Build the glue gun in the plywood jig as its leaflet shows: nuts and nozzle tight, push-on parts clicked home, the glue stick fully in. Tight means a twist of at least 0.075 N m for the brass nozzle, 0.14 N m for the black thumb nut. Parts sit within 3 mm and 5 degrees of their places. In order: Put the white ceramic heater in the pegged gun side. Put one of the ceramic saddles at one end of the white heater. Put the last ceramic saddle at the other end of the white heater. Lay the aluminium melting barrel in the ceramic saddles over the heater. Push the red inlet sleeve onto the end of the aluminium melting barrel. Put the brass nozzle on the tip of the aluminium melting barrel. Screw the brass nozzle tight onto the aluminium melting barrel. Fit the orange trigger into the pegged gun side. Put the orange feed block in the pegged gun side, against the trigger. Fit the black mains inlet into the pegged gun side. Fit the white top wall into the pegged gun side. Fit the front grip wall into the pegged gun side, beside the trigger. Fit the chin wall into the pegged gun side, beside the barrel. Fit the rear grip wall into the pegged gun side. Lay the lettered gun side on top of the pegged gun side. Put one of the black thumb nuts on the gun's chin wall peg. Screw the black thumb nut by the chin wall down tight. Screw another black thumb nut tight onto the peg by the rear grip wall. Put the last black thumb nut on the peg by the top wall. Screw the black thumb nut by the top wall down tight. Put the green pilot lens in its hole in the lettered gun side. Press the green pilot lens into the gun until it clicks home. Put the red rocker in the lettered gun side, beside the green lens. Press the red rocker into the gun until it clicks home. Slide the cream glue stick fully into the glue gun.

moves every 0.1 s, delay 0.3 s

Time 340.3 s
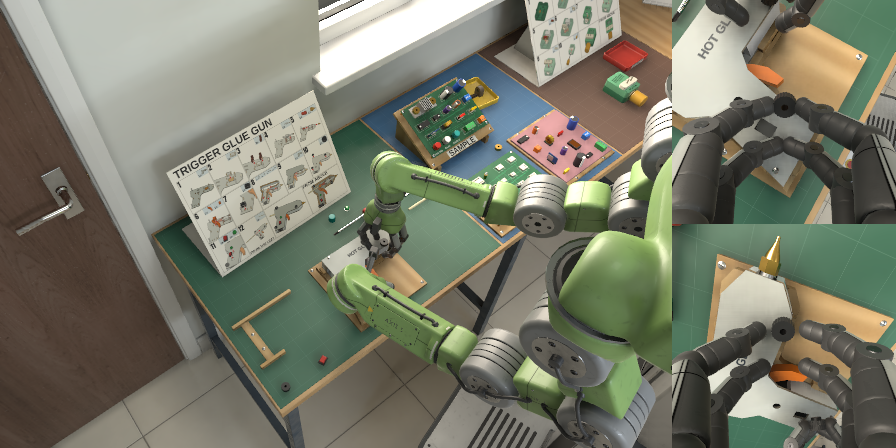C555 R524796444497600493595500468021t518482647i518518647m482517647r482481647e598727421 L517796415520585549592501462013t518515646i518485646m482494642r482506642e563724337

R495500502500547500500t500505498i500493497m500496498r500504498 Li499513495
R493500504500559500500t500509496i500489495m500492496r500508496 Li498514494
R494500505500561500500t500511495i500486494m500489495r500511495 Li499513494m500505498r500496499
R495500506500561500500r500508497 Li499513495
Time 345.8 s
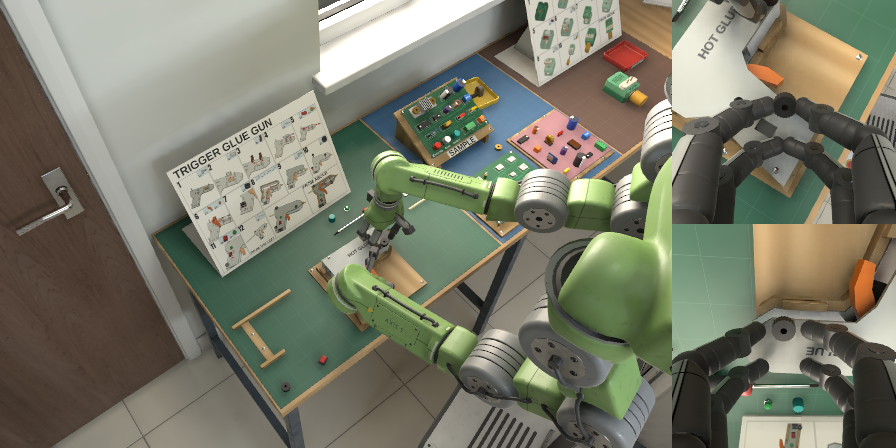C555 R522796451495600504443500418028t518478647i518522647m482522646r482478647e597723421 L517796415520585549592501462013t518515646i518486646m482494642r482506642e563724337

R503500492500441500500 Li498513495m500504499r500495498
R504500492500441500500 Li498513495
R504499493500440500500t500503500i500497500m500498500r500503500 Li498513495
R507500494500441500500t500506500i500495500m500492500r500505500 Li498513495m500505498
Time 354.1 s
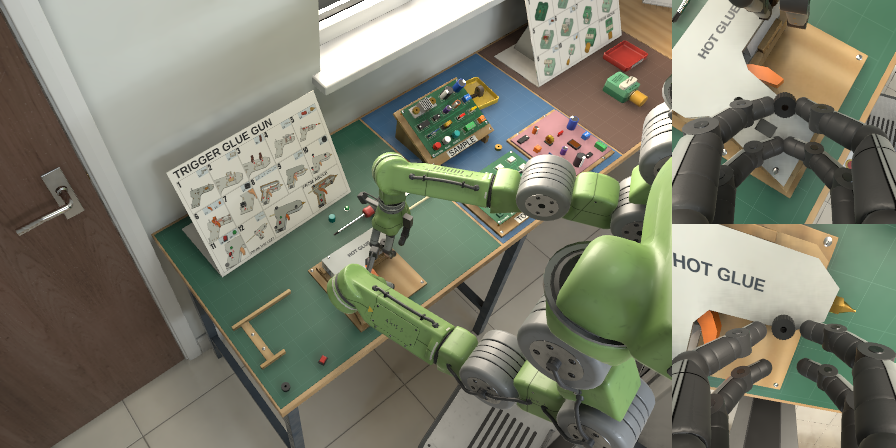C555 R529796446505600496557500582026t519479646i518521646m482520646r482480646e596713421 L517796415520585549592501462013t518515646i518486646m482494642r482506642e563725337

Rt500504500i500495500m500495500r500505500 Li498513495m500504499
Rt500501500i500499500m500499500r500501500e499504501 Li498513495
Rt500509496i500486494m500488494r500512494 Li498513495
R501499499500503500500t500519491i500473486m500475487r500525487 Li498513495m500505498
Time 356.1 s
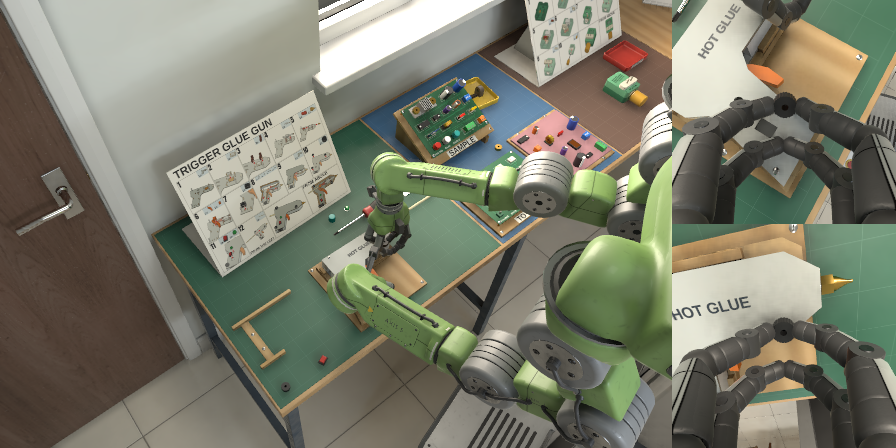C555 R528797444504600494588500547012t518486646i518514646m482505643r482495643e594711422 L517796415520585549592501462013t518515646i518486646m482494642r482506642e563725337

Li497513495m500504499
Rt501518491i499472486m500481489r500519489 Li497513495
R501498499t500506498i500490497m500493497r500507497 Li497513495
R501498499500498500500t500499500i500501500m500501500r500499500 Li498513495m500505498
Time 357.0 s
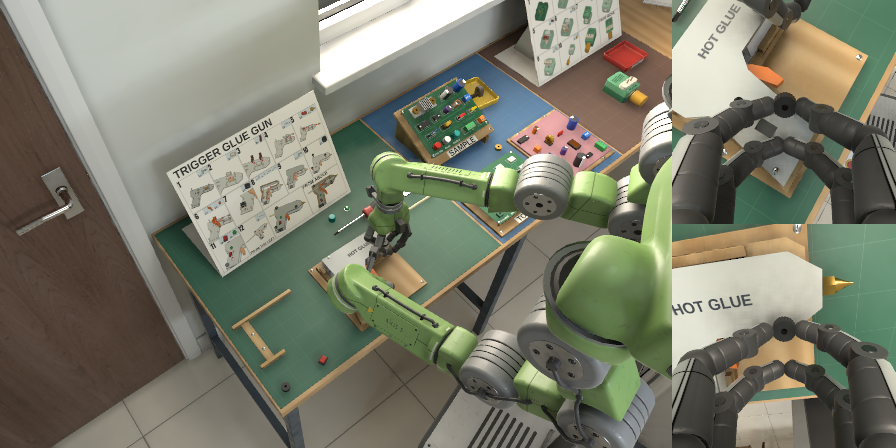C555 R528796445504600494579500561017t517484646i518517647m482507643r482493643e595713422 L517796415520585549592501462013t518515646i518486646m482494642r482506642e563725337

R502500501t501497500i500504499m500510502r500490502 Li497512495
R501500500i500502500m500508502r500493502 Li497513495m500504499
Rr500495501e505520498 Li497513495
Rr500497501e505520498 Li497513495
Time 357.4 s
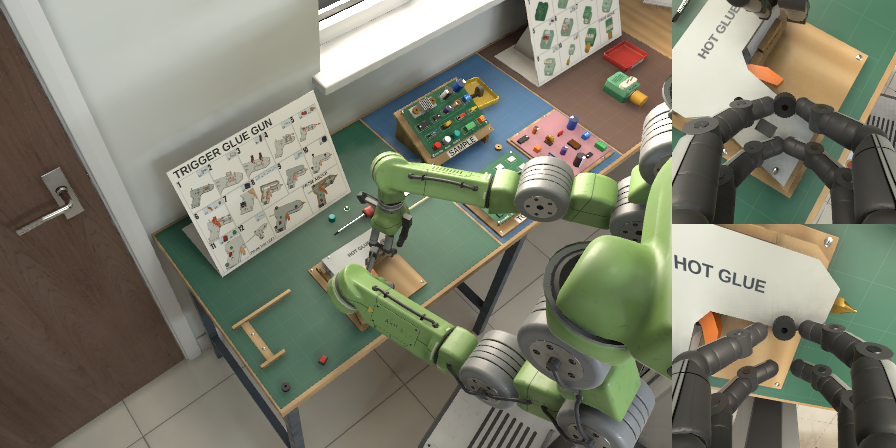C555 R529796446506600496556500583027t518478646i518521647m482516645r482484645e595714421 L517796415520585549592501462013t518515646i518486646m482494642r482506642e563725337

Ri500499500 Li497513495m500505498
Rt500505500i500494500m500496500r500504500 Li497513495
R500500500t500510500i500495500 Li497513495m500504499
R501501500501500501500t500504500i500495500m500496500r500505500 Li497513495
Rt500499500i500495500m500496500r500504500e501505499 Li497513495
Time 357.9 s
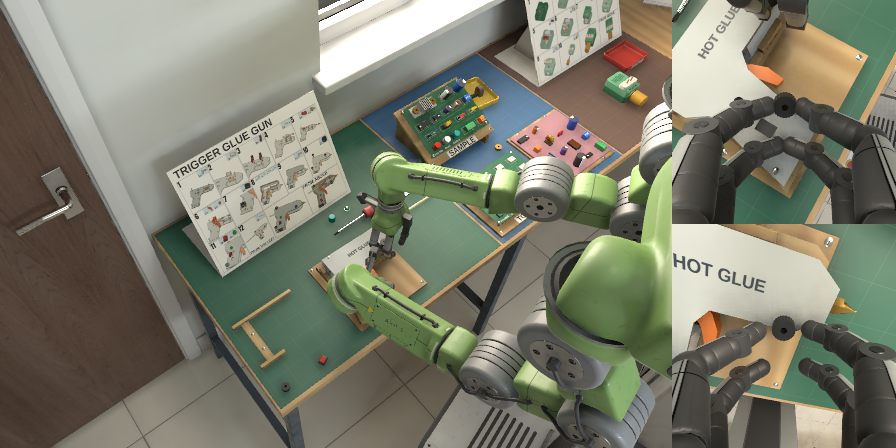C555 R529796446506600496556500583027t518479646i518522647m482520646r482479646e595714422 L517796415520585549592501462013t518515646i518486646m482494642r482506642e563725337

R501500500500500500500t500499500i500499500m500496501r500504501 Li497513495m500505498
Rt500501500i500498499m500500501r500501500 Li497513495
R500500499500502500500t500511496i500485494m500488495r500513495 Li497513495
R500500499500504500500t500519492i500474488m500477488r500523488 Li497513495m500504499
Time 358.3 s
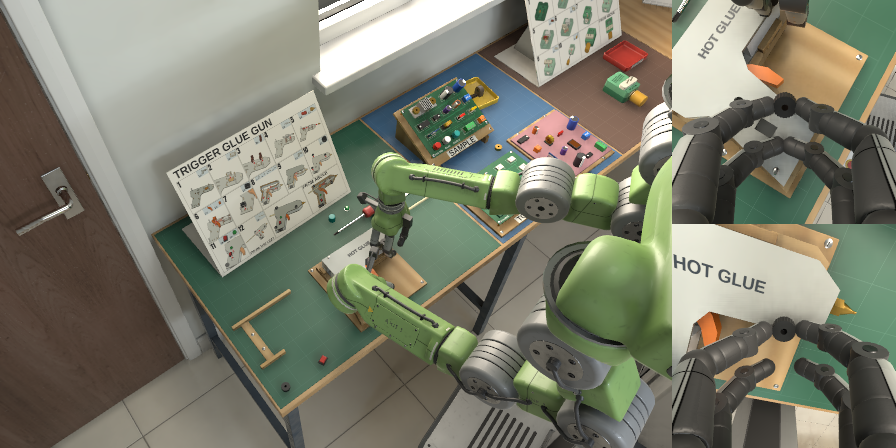C555 R529797446505600497556500583018t518483647i518517647m482515646r482485646e596715421 L517796415520585549592501462013t518515646i518486646m482494642r482506642e563725337

R500499498500509500500t500515494i500479491m500483492r500516492 Li497513495
R500499498500516500500t500515494i500477490m500488494r500511494 Li497513495
R499499497500520500500t500518492i500474487m500485492r500514492 Li497513495m500505498
R499499497500522500500t500520491i500471485m500482490r500518490 Li497513495m500504499
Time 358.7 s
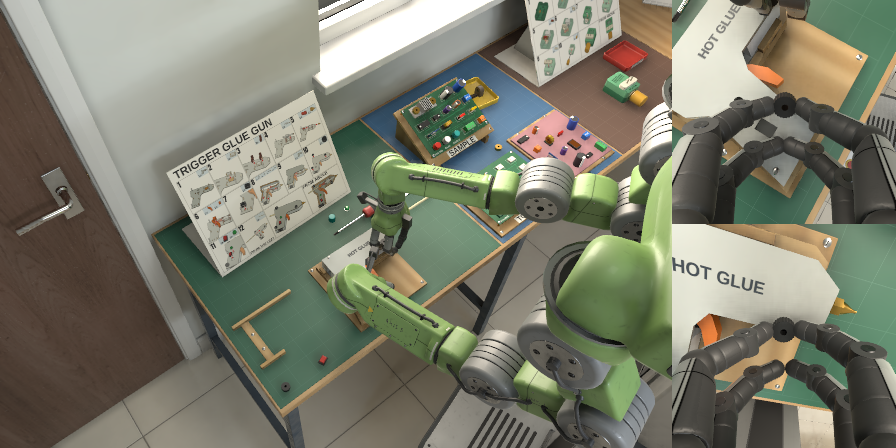C555 R529797446505600496560500580014t518485646i518515646m482506643r482495643e595715421 L517796415520585549592501462013t518515646i518486646m482494642r482506642e563725337

R499499498500517500500 Li497513495
R499499499500509500500t500514494i500479491m500490495r500510495 Li497513495
Rt501513494i500481492m500491496r500508496e505519498 Li497513495m500505498
Rt501516493i500478490m500488494r500512494 Li497513495
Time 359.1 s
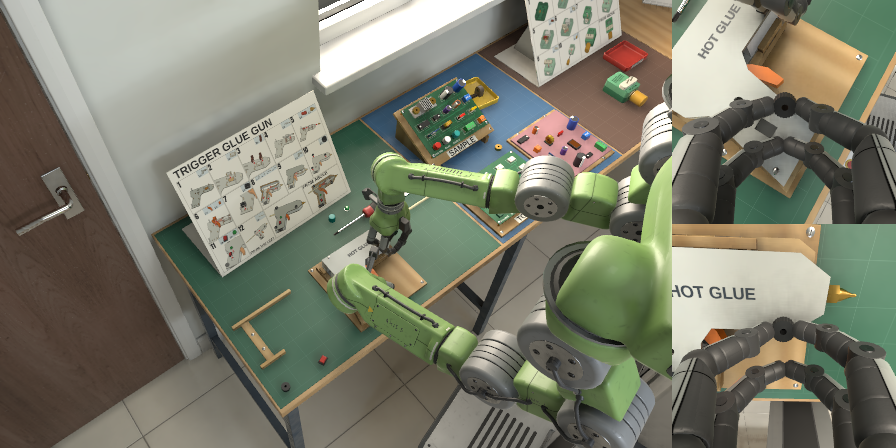C555 R528797445504600495580500560013t518486646i518514646m482506643r482495642e595714422 L517796415520585549592501462013t518515646i518486646m482494642r482506642e563725337

Rt501518492i500474487m500484492r500516492 Li497513495m500504499
R500500499500503501500t501522489i500469483m500479488r500520488 Li497513495
R499499499500510501500t501524488i500466481m500476486r500523486 Li497513495
R499499499500512500500t501525487i500465480m500475485r500524485 Li497513495m500505498
Li497512496
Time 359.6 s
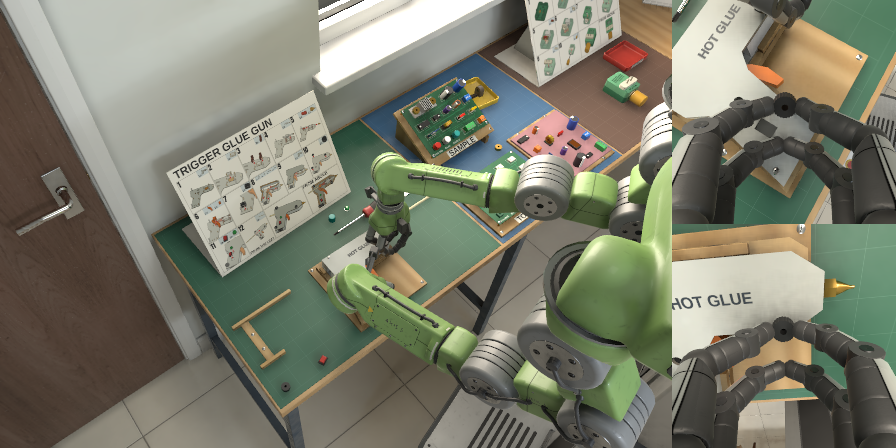C555 R528797445504600494582500557013t518486646i518514646m482506643r482495643e595713422 L517796415520585549592501462013t518515646i518486646m482494642r482506642e563725337

Li497513495m500504499
Li497513495
Li497514495
Rt500513494i500481491m500487493r500513493 Li497513495m500505498
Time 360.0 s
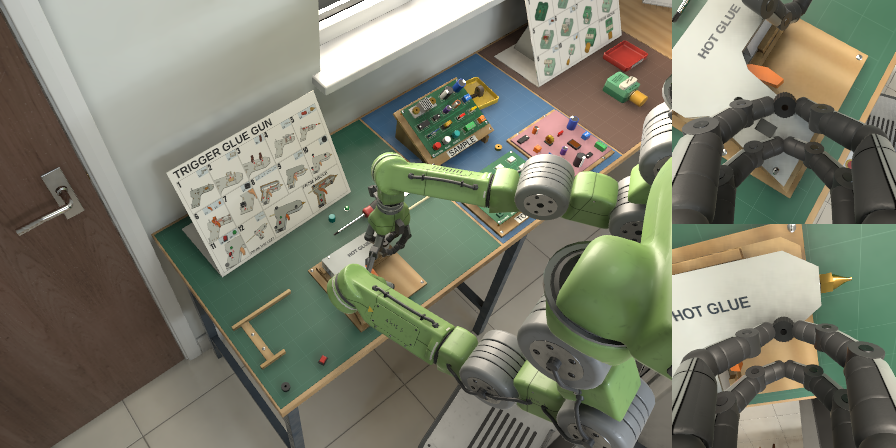C555 R528797444503600494588500547012t518486646i518514646m482505643r482495642e595713422 L517796415520585549592501462014t518515646i518485646m482494642r482506642e563725337

Rt500501500i500499500m500499500r500501500 Li497513495
Rt500499500i500501500m500501500r500499500 Li497513495m500504499
Rt501499500i500501500m500501500r500499500 Li497513495
Rt500498499i500501499m500501499r500499499 Li497513495
Rt500498500i500502500m500502500r500498500 Li497513495m500505498
Rt500494500i500506500m500510502r500490502 Li497513495
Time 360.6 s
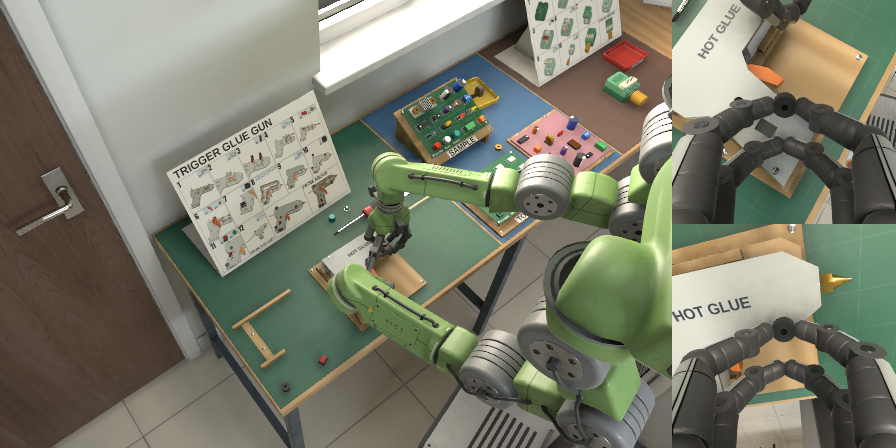C555 R528797444503600494588500547016t517484647i518516647m482507644r482493643e595713422 L517796415520585549592501462014t518515646i518485646m482494642r482506642e563725337

Rt501495500i500505500m500511502r500489502 Li497513495m500504499
Rt501497500i500503500m500510502r500490502 Li497513495
Rm500506502r500493502 Li497513495
Rm500504501 Li497513495m500505498
Li497513495
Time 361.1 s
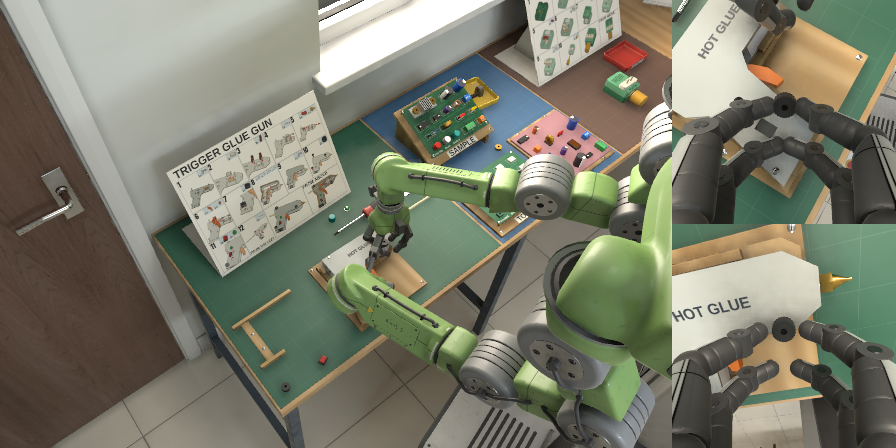C555 R528797444503600494588500547027t518478646i518522646m482516645r482484645e595713422 L517796415520585549592501462014t518515646i518485646m482494642r482506642e563725337

Li497513495m500504499
Li497513495
Li497513495
Li497513495m500505498
Li497513495
R502499500500493500500 Li497513495m500504499
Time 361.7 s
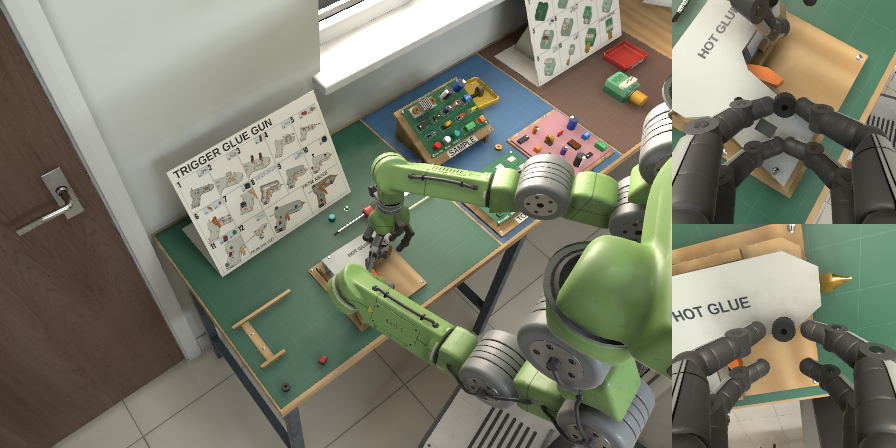C555 R528797444503600494588500547028t519478646i518522646m482522646r482479646e595713422 L517796415520585549592501462014t518515646i518485646m482494642r482506642e563725337

R503499501500480500500 Li497513495
R504499502500470500500 Li497513495
R504499503500467500500 Li497513495m500505498
R504500502500474500500 Li497513495
R502500501500487500500 Li497513495m500504499
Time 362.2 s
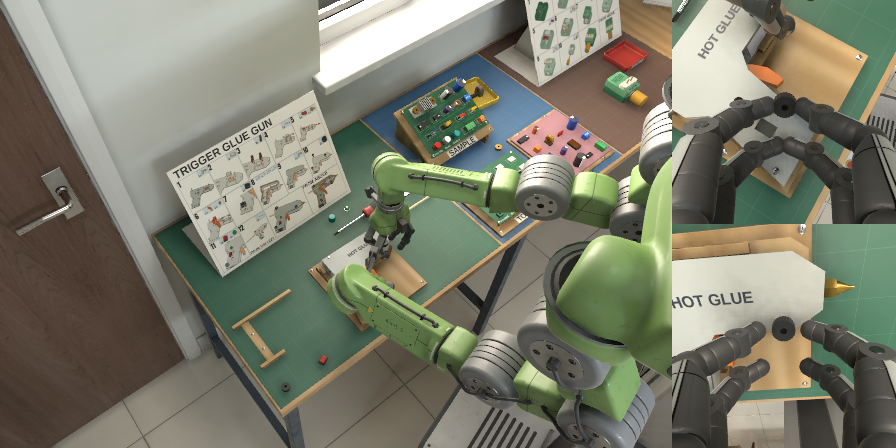C555 R528797445504600495578500562028t519478646i518522646m482522646r482479646e595713422 L517796415520585549592501462014t518515646i518485646m482494642r482506642e563725337

R502500500500496500500 Li497513495
Li497513495
Li497513495m500505498
Rt500505500i500495500m500495500r500504500 Li497513495
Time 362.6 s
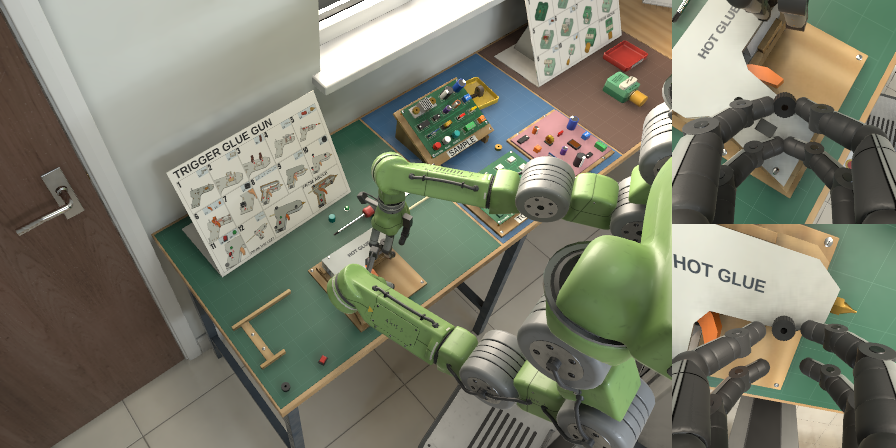C555 R529796446505600496556500583028t519478646i518522646m482522646r482479646e596714421 L517796415520585549592501462014t518515646i518485646m482494642r482506642e563725337

R500501500t500510500i500490500m500490500 Li497513495m500504499
Rt500505500i500495500m500496500r500504500 Li497513495
Rt500499500i500495500m500496500r500504500 Li497513495
Ri500500499m500496500r500504500 Li497513495m500505498
Rr500504500 Li497513495
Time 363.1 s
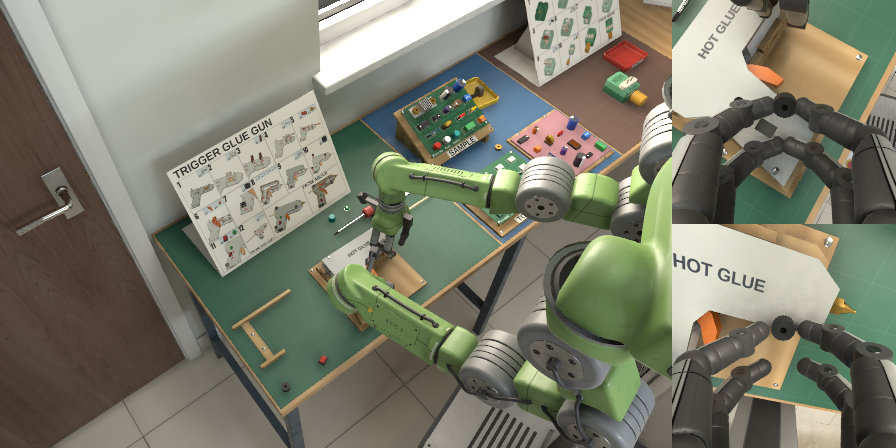C555 R529797446505600496556500583017t519484647i518517647m482516646r482482646e595714421 L517796415520585549592501462014t518515646i518485646m482494642r482506642e563725337

Ri500501500m500495500r500504500 Li497513495m500504499
Rm500495500r500504500 Li497513495
Rm500495500r500505500 Li497513495
Rm500495500r500505500 Li497513495m500505498
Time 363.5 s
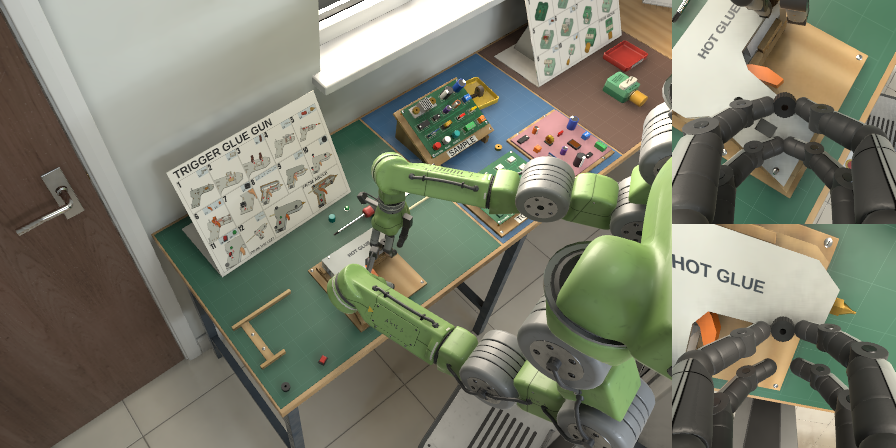C555 R529797446505600496556500583019t519482647i518517646m482512646r482486646e596715421 L517796415520585549592501462014t518515646i518485646m482494642r482506642e563725337

Rm500496500r500505500 Li497513495
Rr500505500 Li497513495m500504499
Rt500506498i500490497m500492496r500508496 Li497513495
Rt500517493i500475489m500477487r500522487 Li497513495
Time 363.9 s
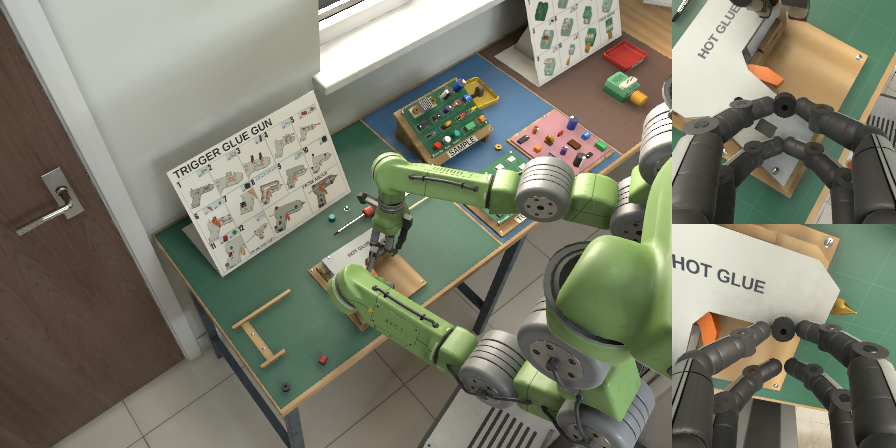C555 R529797446505600496556500583020t519482647i518518647m482506647r482491647e596715421 L517796415520585549592501462014t518515646i518485646m482494642r482506642e563725337

Rt500501500i500497499m500496499r500504499 Li497513495m500505498
Rt500511496i500483493m500482491r500518492 Li497513495
Rt500521490i500470484m500469480r500531481 Li497513495m500504499
Rt500526486i500463477m500463472r500537473 Li497514495
Li497514495
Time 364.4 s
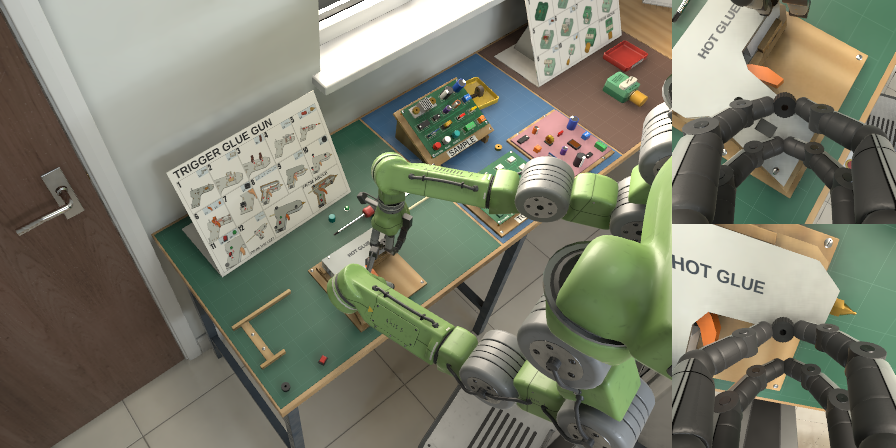C555 R529797446505600496556500583014t519485646i518515646m482505647r482495646e596714422 L517796415520585549592501462014t518515646i518485646m482494642r482506642e563725337

Rt500526486i500463477m500463472r500537473 Li497513495m500505498
R502499499501501499500m500463473 Li497513495m500504499
R501499498501504499500 Li497513495r500494498
R501499497500510500500 Li497514495r500495499
R500499497500516501500 Li497514495
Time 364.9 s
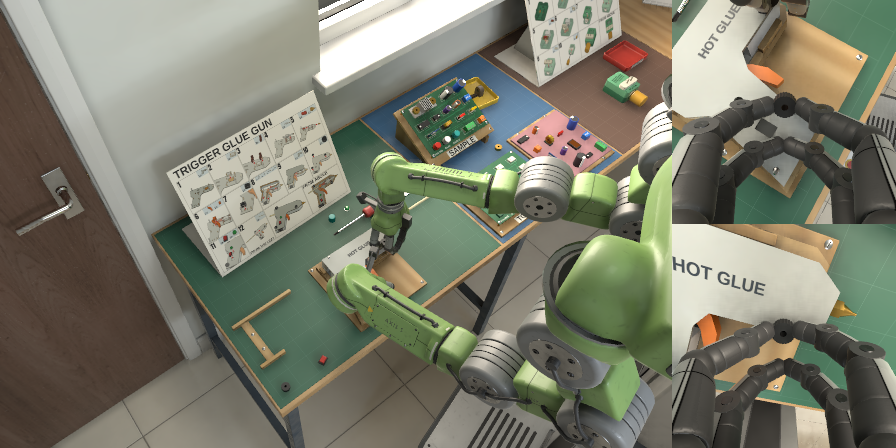C555 R529797446506600496557500582012t519486645i518514646m482504646r482495646e595714422 L517796415520585549592501462013t518515646i518485646m482494642r482506642e563725337

R500499497500520500500 Li497513495r500494498
R500499496500522500500 Li497513495
R500499496500518500500 Li497514494r500495498
Li497514494
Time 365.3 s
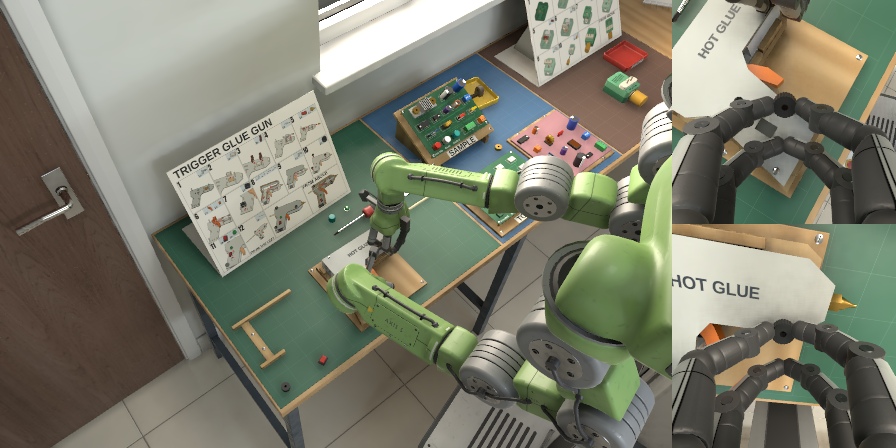C555 R528797446505600496569500572012t519486645i518514646m482504646r482495646e595714421 L517796415520585549592501462013t518515646i518486647m482494643r482506643e563725337

Li497513494
Li497513494
Li497513494
R500499499500505500500 Li497513495
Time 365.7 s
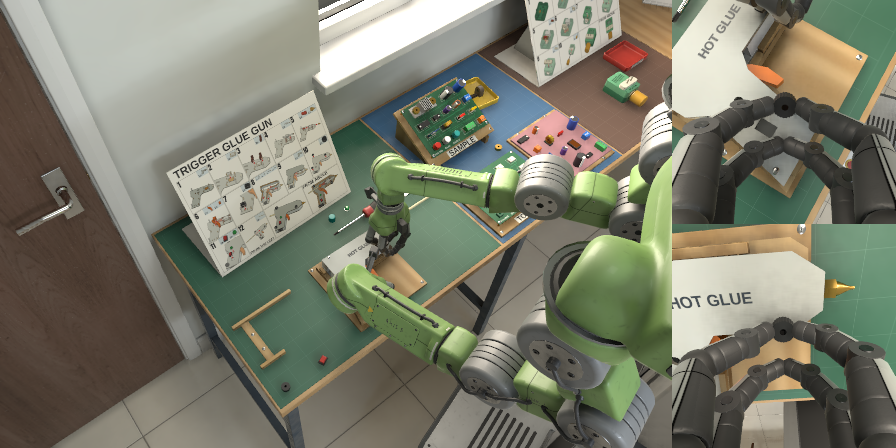C555 R528797445504600495582499557012t518486645i518514646m482504646r482495646e595713422 L517796415520585549592501462013t518515646i518486646m482494643r482506643e563725337

R499499499499512500500 Li497513495
R499499498499513501500 Li497513495
Li497513495
Li497513495
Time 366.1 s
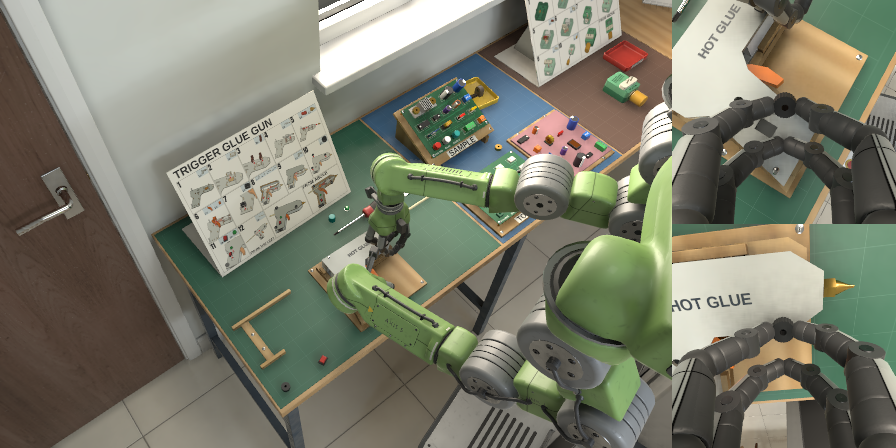C555 R528797444504600494586500551012t518486645i518514646m482504646r482495646e595713422 L517796415520585549592501462013t518515646i518486646m482494643r482506643e563725337

R501499499500501500500 Li497513495
Li497513495
Li497513495
Rt500513495i500480491m500479489r500521489 L502502499i497513495
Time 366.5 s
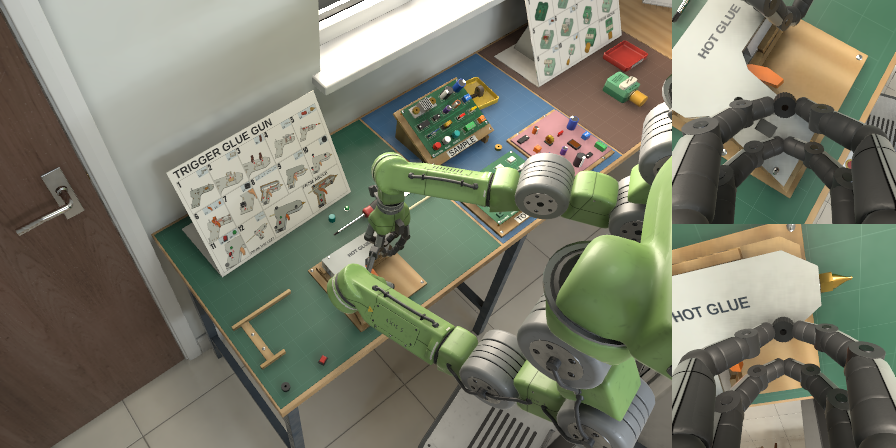C555 R528797444503600493589501546012t518486645i518514646m482504646r482495646e595712422 L517796415520585549592501462013t518515646i518486646m482494643r482506643e563725337

R501498500t500501500i500499500m500499500r500501500 L502499499i497513495
Rt500499500i500501500m500501500r500499500 L502497499i497513495
R500498499t500499499i500501499m500501499r500499499 L501494499t501490496i497513495
Rt500499499i500501499m500501499r500499499 L500487498499500501500t500493498i497508497m500500499r500499500
Rt500498500i500502500m500502500r500498500 L499480497495502503500i497509497
R503498501500487500500t501492501i500507500m500511500r500489500 L496481493489505508500i497509497r500499500
